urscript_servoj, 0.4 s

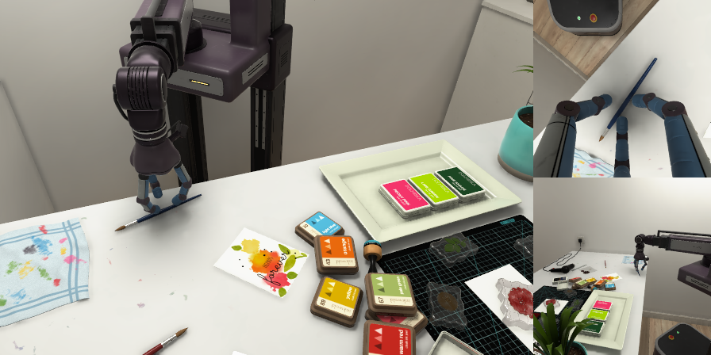R joints -29 30 27 0 -90 -31, 483 243 888, 0 0 -100, 50 87 0, 34, tips 0 -25 146, 21 12 146, -21 12 146. Torso joints 654. Camera 961 681 1442, -72 -31 -62, -42 91 2
servoj([-0.5098, 0.030, 0.027, 0.0014, -1.5715, -0.5414])
rq_move(194)
set_thumb([0.000, -0.025, 0.146])
set_index([0.021, 0.012, 0.146])
set_middle([-0.021, 0.012, 0.146])
set_torso([0.654])

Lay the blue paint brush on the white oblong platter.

servoj([-0.4843, 0.040, 0.037, 0.0016, -1.5722, -0.5554])
set_index([0.022, 0.012, 0.146])
set_middle([-0.022, 0.012, 0.146])
